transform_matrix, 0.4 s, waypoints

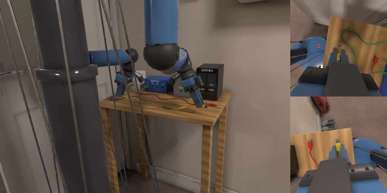R 343 -245 50, 2 -41 -91, -100 -6 0, 15. L 335 187 49, 0 41 -91, 100 0 0, 15. Base. Camera -493 -494 369, 80 51 -31, 52 -85 -6
right matrix: 0.056 -0.998 0.025 0.343 -0.912 -0.061 -0.407 -0.245 0.407 0.000 -0.913 0.050; gripper: 0.015
left matrix: -0.002 1.000 0.000 0.335 0.913 0.002 0.409 0.187 0.409 0.001 -0.913 0.049; gripper: 0.015
base: 0.000 0.000 0.000

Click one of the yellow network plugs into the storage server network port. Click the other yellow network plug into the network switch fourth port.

right matrix: 0.454 -0.868 0.200 0.380 -0.793 -0.496 -0.353 -0.244 0.406 0.001 -0.914 0.070; gripper: 0.000
left matrix: 0.417 0.890 0.186 0.381 0.812 -0.456 0.365 0.158 0.409 -0.001 -0.912 0.070; gripper: 0.000
